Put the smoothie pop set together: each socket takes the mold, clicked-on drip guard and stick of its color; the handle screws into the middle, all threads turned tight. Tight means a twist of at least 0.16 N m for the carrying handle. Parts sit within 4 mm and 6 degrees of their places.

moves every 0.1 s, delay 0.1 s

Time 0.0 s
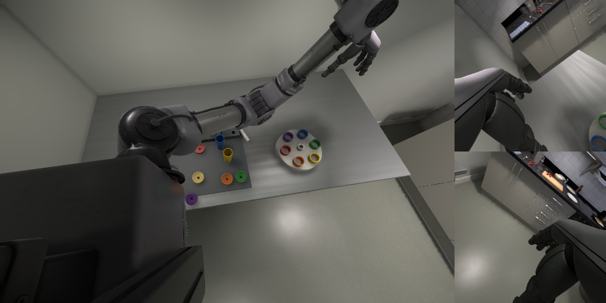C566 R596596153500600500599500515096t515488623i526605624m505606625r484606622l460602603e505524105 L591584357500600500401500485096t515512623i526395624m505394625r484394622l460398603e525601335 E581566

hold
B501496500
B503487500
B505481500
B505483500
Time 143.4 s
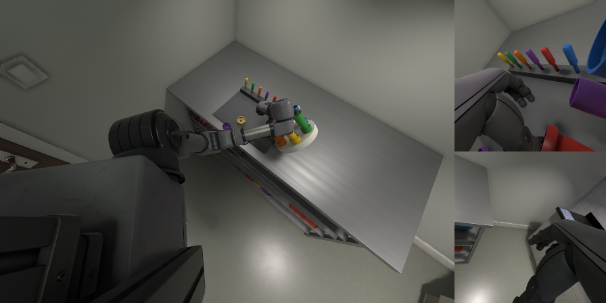C566 R599601150500600500599500514096t515488623i526605624m505606625r484606622l460602603e508529102 L550671372498600501521501402055t513485624i524415626m505415625r489460566l473463559e476645326 E581566

L449510512501501500500t502506500
L455510511t502507500
L466511507500500500500
L481510504
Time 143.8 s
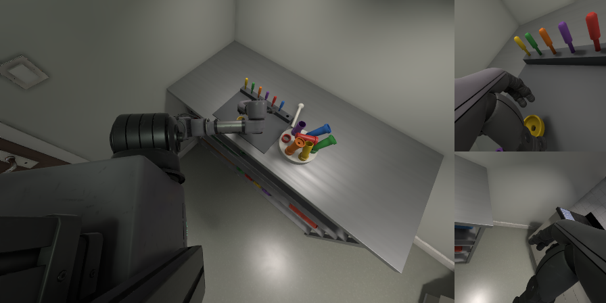C566 R599601150500600500599500514096t515488623i526605624m505606625r484606622l460602603e508529102 L529676378498600502520503402060t515490624i524415626m505415625r489460566l473463559e452635339 E581566

L492507501
Lt500501500
hold
hold
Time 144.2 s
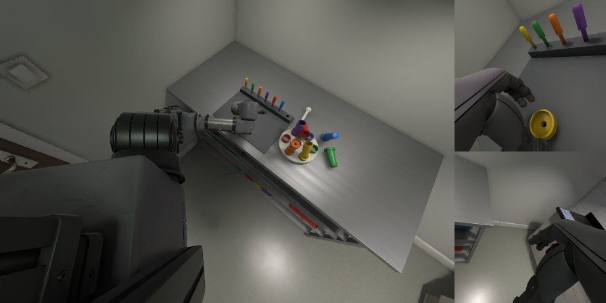C566 R599601150500600500599500514096t515488623i526605624m505606625r484606622l460602603e508529102 L525678378499600502520502402061t515491624i524415626m505415625r489460566l473463559e449633341 E581566

hold
hold
hold
hold
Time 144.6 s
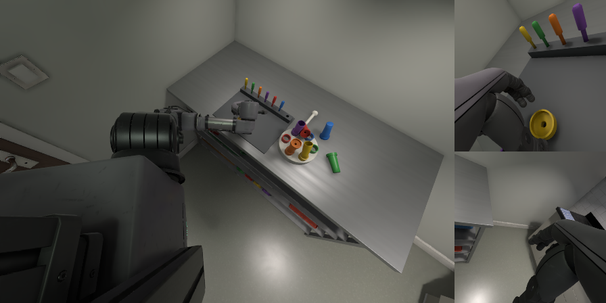C566 R599601150500600500599500514096t515488623i526605624m505606625r484606622l460602603e508529102 L525678378499600502520502402061t515491624i524415626m505415625r489460566l473463559e449633341 E581566

hold
hold
hold
hold
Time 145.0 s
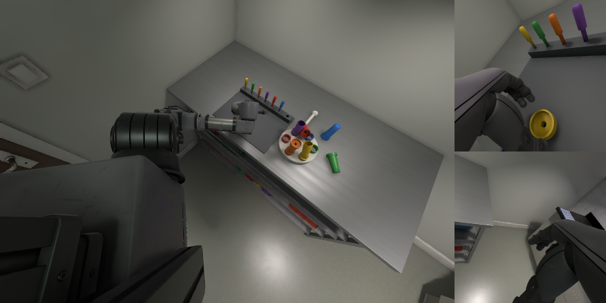C566 R599601150500600500599500514096t515488623i526605624m505606625r484606622l460602603e508529102 L525678378499600502520502402061t515491624i524415626m505415625r489460566l473463559e449633340 E581566

hold
hold
hold
hold
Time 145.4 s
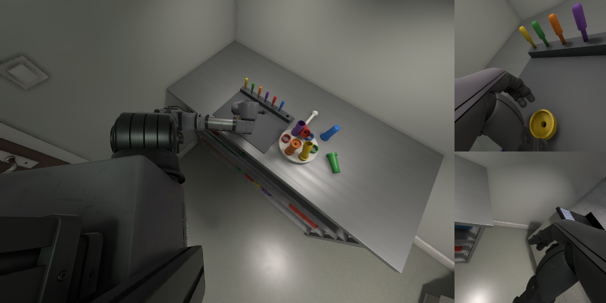C566 R599601150500600500599500514096t515488623i526605624m505606625r484606622l460602603e508529102 L525678378499600502520502402061t515491624i524415626m505415625r489460566l473463559e449633340 E581566

hold
hold
hold
hold
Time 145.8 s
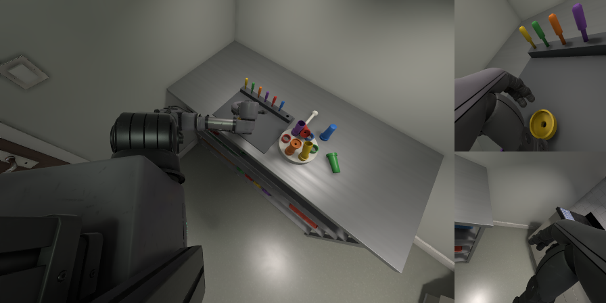C566 R599601150500600500599500514096t515488623i526605624m505606625r484606622l460602603e508529102 L525678378499600502520502402061t515491624i524415626m505415625r489460566l473463559e449633340 E581566

hold
hold
hold
hold
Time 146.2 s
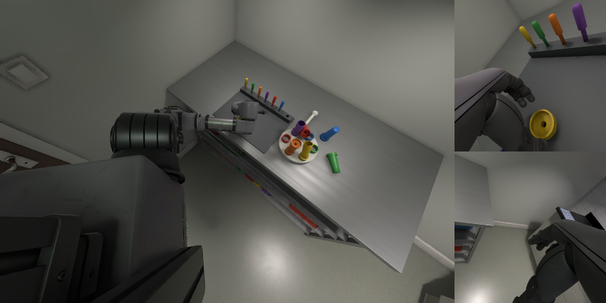C566 R599601150500600500599500514096t515488623i526605624m505606625r484606622l460602603e508529102 L525678378499600502520502402061t515491624i524415626m505415625r489460566l473463559e449633340 E581566

hold
hold
hold
hold
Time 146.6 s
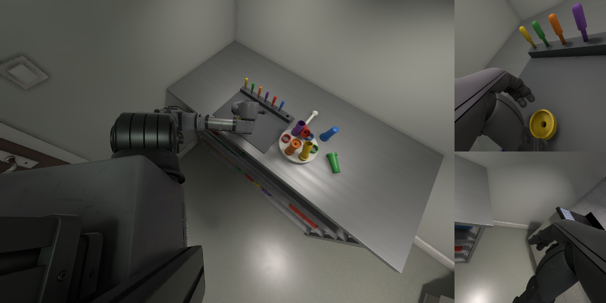C566 R599601150500600500599500514096t515488623i526605624m505606625r484606622l460602603e508529102 L525678378499600502520502402061t515491624i524415626m505415625r489460566l473463559e449633340 E581566

hold
hold
hold
hold
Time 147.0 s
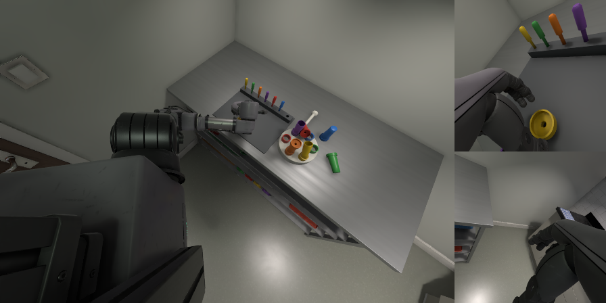C566 R599601150500600500599500514096t515488623i526605624m505606625r484606622l460602603e508529102 L525678378499600502520502402061t515491624i524415626m505415625r489460566l473463559e449633340 E581566

hold
hold
hold
hold
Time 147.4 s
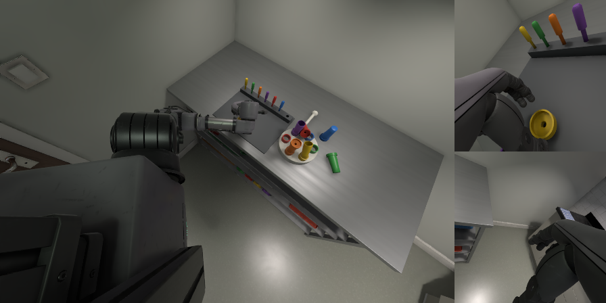C566 R599601150500600500599500514096t515488623i526605624m505606625r484606622l460602603e508529102 L525678378499600502520502402061t515491624i524415626m505415625r489460566l473463559e449633340 E581566

hold
hold
hold
L500504501
